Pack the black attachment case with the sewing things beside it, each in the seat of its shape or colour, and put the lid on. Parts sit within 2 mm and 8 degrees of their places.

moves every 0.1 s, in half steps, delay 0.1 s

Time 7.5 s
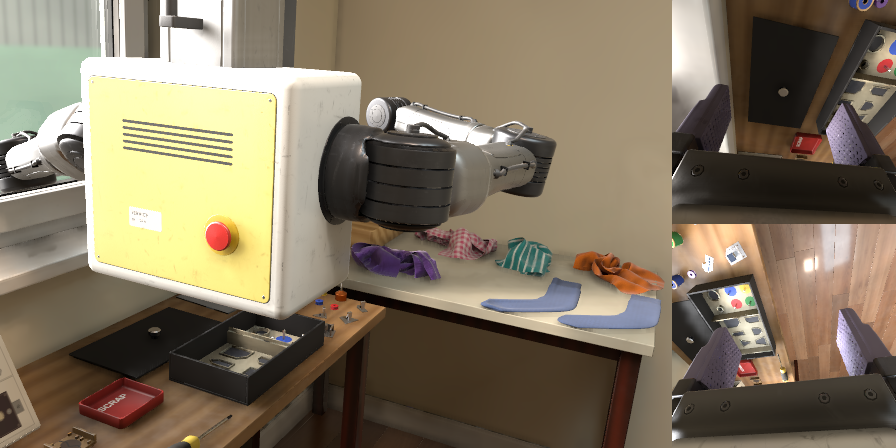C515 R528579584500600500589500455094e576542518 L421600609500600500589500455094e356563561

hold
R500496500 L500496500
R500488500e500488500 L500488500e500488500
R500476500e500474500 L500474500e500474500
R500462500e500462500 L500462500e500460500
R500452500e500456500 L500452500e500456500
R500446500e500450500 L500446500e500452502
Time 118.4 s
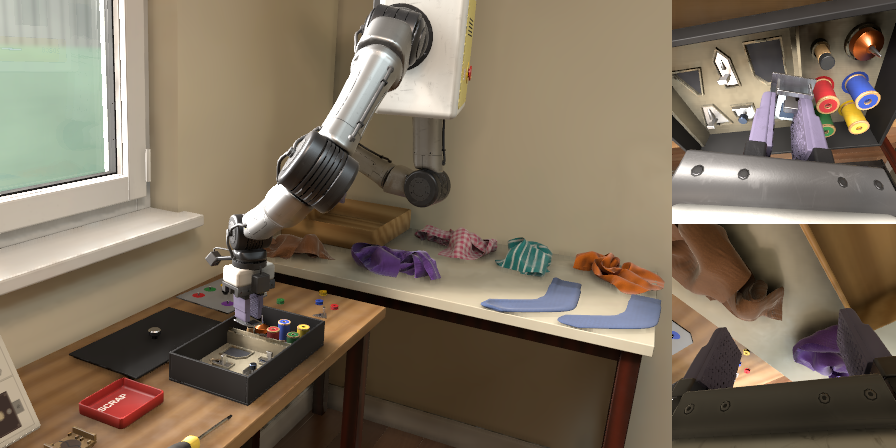C515 R500613727499600500580501560094e566588684 L461640569500600500566500575019e495550509

L483526485500464500500
L485534487500470500500
L489536491500480500500
L496530498
L498518500
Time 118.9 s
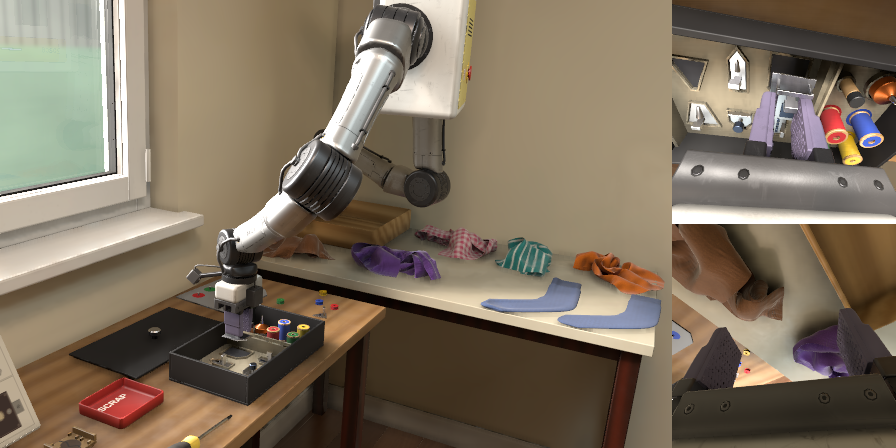C515 R500613727499600500580501560094e566588684 L457647566500600500545500589019e497554512

hold
hold
hold
L502512498
L502524498
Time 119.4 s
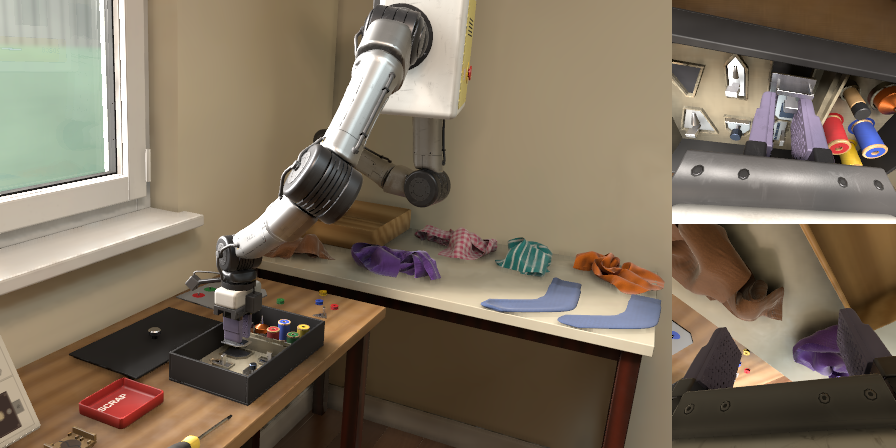C515 R500613727499600500580501560094e566588684 L457649566500600499545501589019e497555513

L502526500500498498500
L500520500
L500516500
L500514500
hold
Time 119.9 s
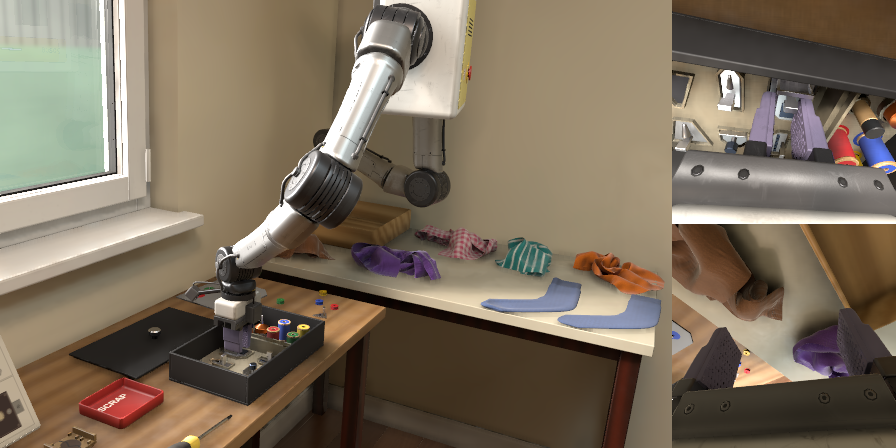C515 R500613727499600500580501560094e566588684 L458655566501600500544500590019e497558515

hold
hold
L500500500500500500517
hold
hold
hold
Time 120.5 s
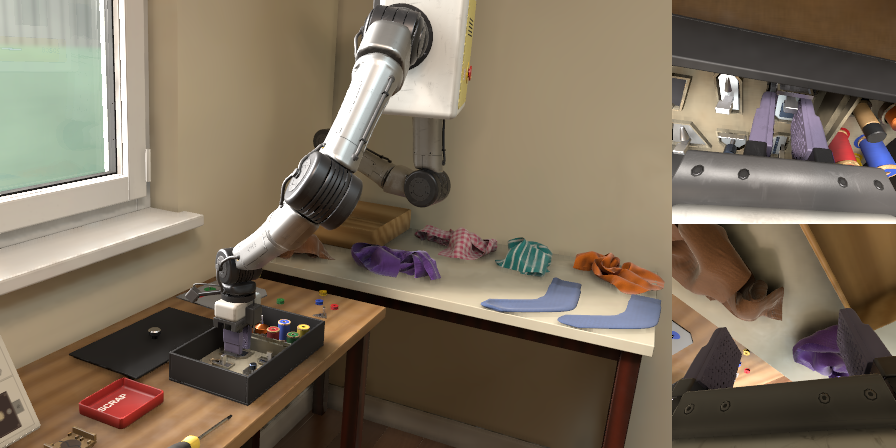C515 R500613727499600500580501560094e566588684 L457655566501600500544500590028e497558516

hold
hold
L500498500
L500484500
L500468500
L504450504500500502500
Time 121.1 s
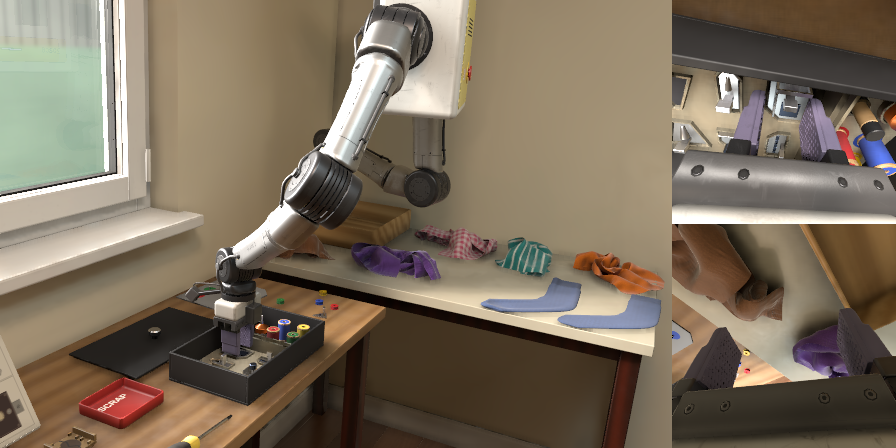C515 R500613727499600500580501560094e566588684 L457653566501600500544500590036e497557514

L509442513500502502496
L524446534500508500500
L534458553500514500500
L545472568502524500500
L551482572500534500500e493518517
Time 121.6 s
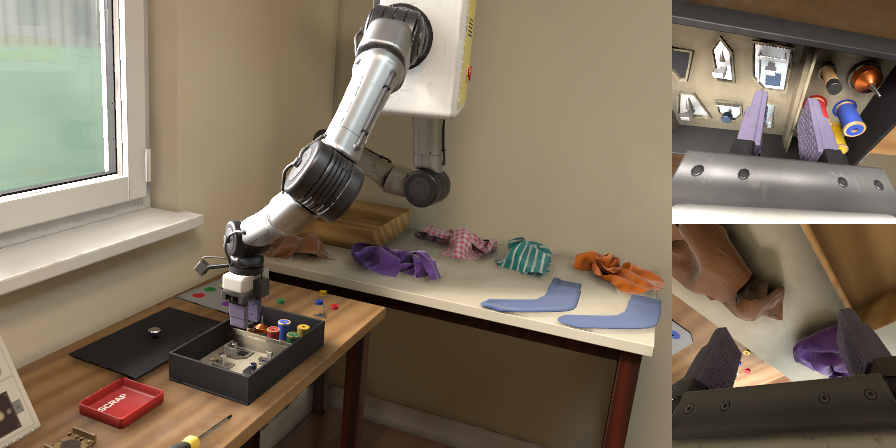C515 R500614727499600500580501560094e566588684 L463641573500600500550501586032e498554512

L551490574500538500500
L550496576500540500500
L554500576500540498500
L555500574500540498500
L552500576500538500500
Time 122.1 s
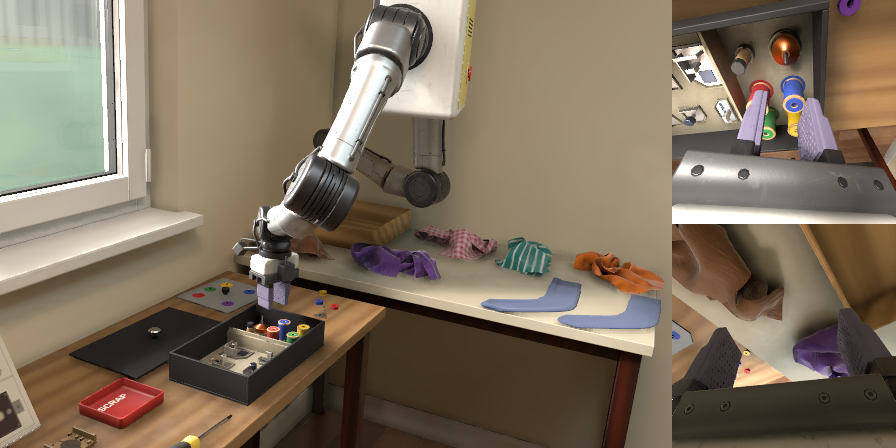C515 R500613727499600500580501560094e566588684 L476639592500600500576500565032e496562520

L551500574500538500500
L552502576500540500500
L551504574500540500500
L553508574500538500500
L553512574500538498500
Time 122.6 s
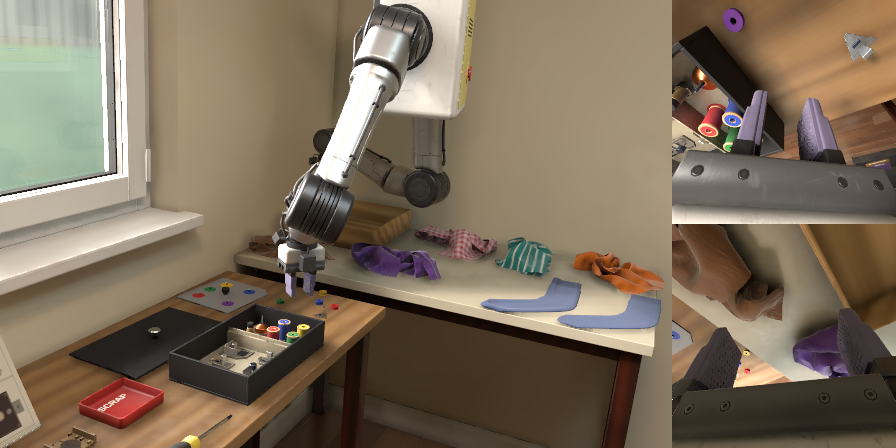C515 R500613727499600500580501560094e566588684 L490639611500600500594500535032e496572534

L549520570500538500500
L543528563500534500500
L534536549500524500500
L524542534500516500500e501516542
L513536517500508500500
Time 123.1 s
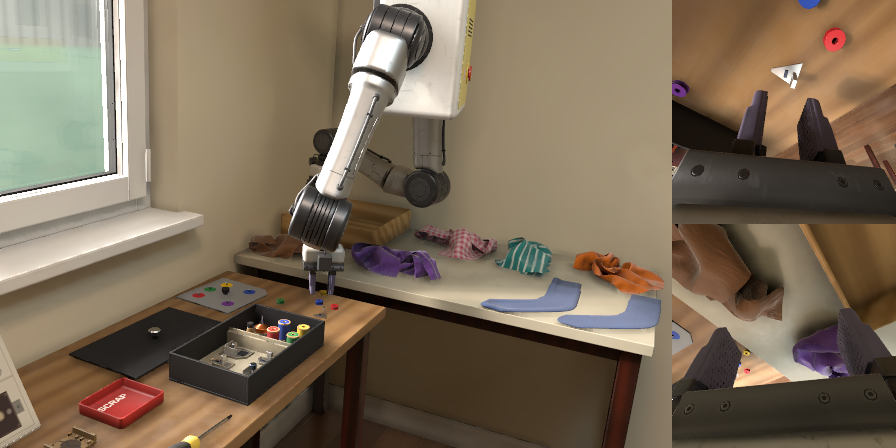C515 R500613727500600500580501560094e566588684 L501646627500600500600500507032e497579549

L504526506
hold
L500504498
hold
hold
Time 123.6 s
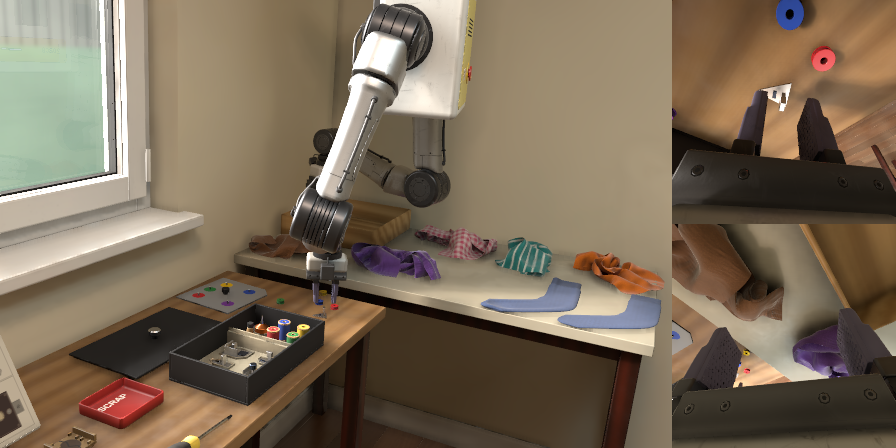C515 R500613727499600500580501560094e566588684 L502651628500600500600500505032e497580550

L500514500
L498528502500500500484
L500532502
L500524500
L500514500
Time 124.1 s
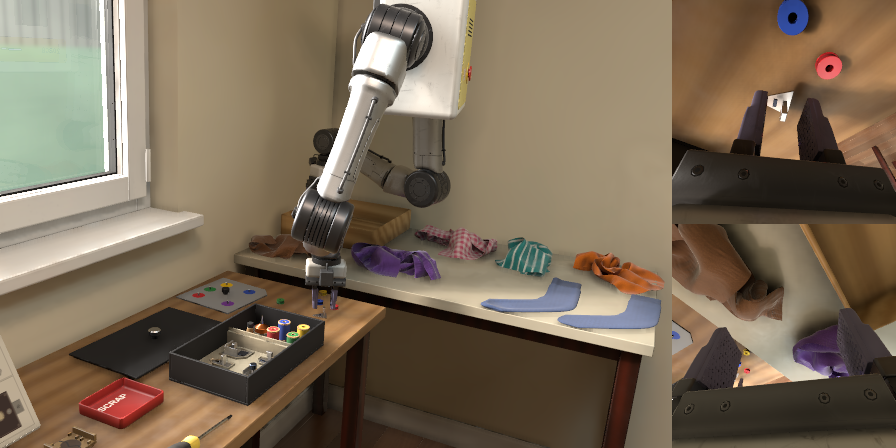C515 R500613727499600500580501560094e566588684 L502656628500600500600500505030e498581552

hold
hold
L500500500500500500484
hold
hold
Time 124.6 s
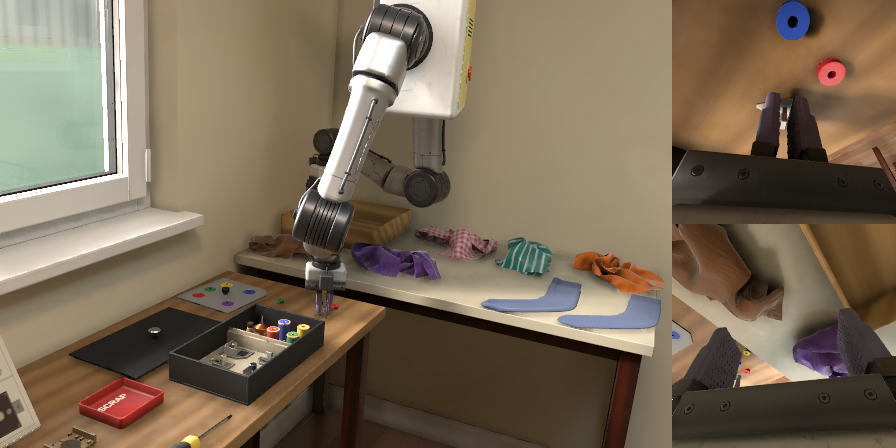C515 R500613727499600500580501560094e566588684 L502657628500600500600500505006e498581552

hold
L500498500
L500484500500498500500
L500468498
L495450492500490500500
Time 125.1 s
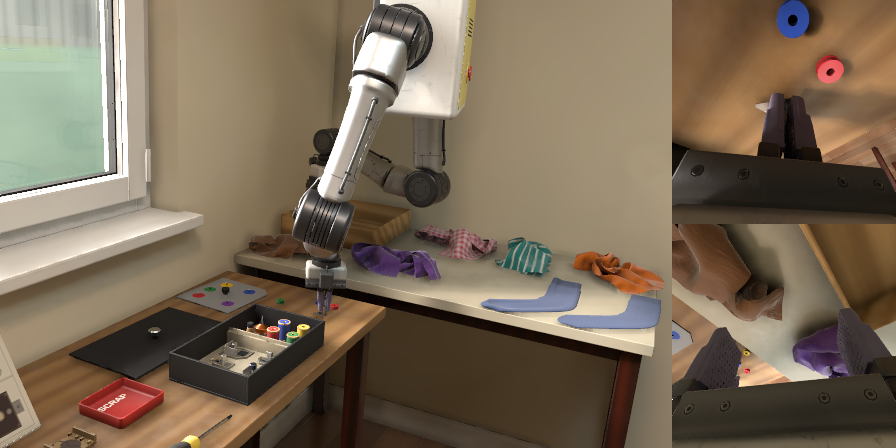C515 R500613727499600500580501560094e566588684 L502654628500600500600500506005e498580551

L489440485500482500500
L484442475500472500500
L480452468500466500500
L477462462500462500500
L475470460500460500500
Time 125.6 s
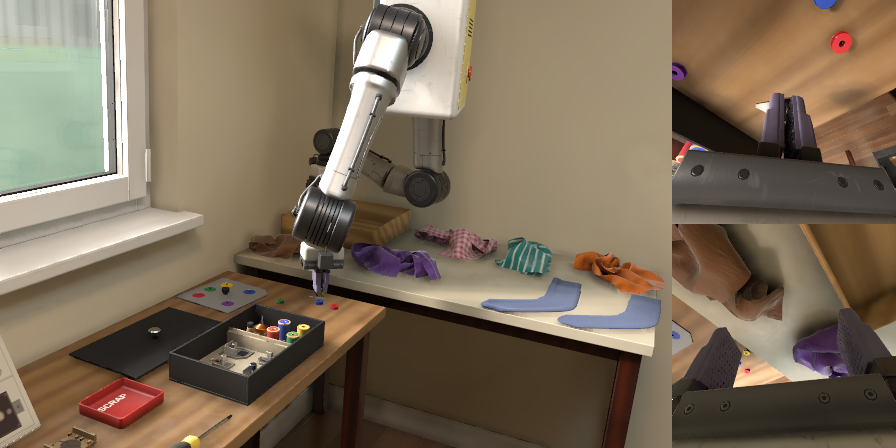C515 R500614727499600500580501560094e566588684 L497641622500600500595500530005e499577542

L473478458500460500500
L471482456500460500500e505480460
L471486456500462500500
L469490454500462500500
L471494456500462500500
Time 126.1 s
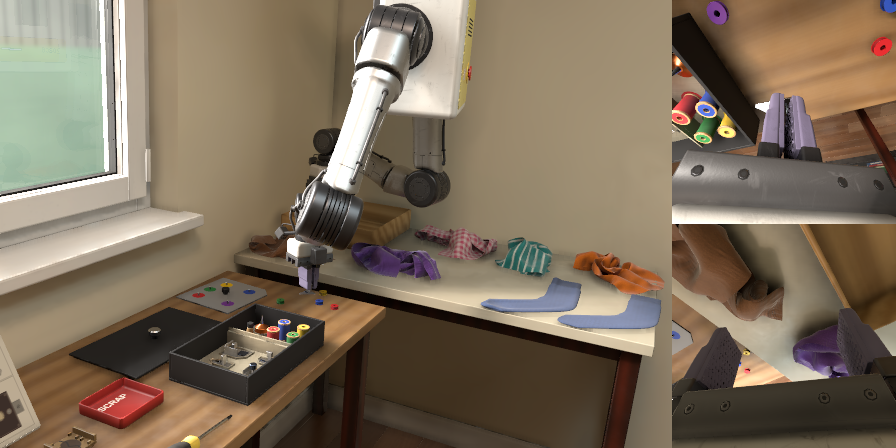C515 R500613727499600500580501560094e566588684 L490636611500600500579500561005e501572531

L471496454500460500500
L469496454500460502500
L469498454500460502500
L469500454500462500500
L471500454500462500500
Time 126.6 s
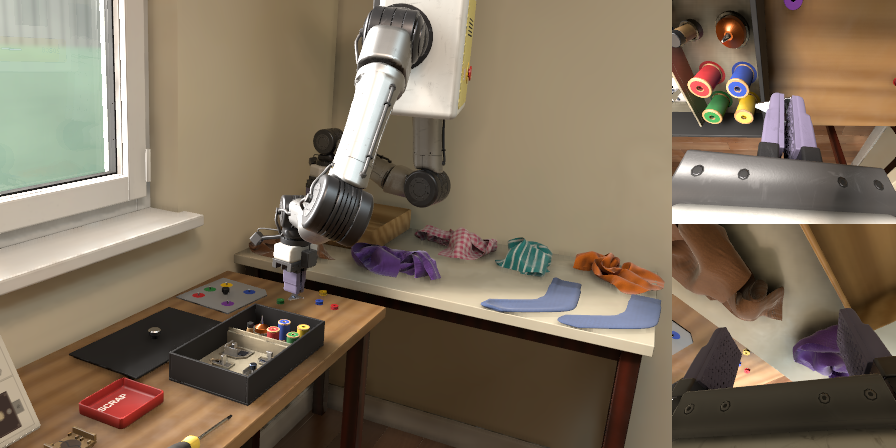C515 R500613727499600500580501560094e566588684 L482635599500600500553500585005e504567523

L469500454500462500500
L471500454500460500500
L469500454500460500500
L469500454500460500500
L469500454500462500500
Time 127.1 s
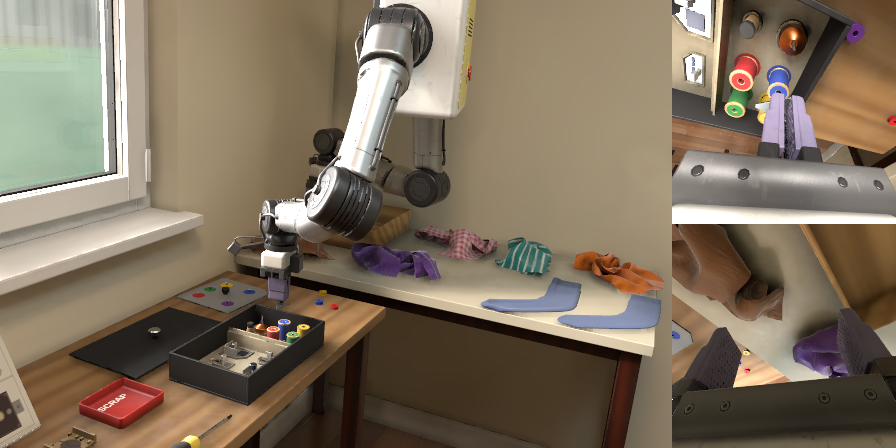C515 R500613727499600500580501560094e566588684 L475635587500600500521500598005e506563517

L471500454500462502500e502478478
L471500454500460502500
L469498454500460500500
L469500454500462500500
L469500454500462500500
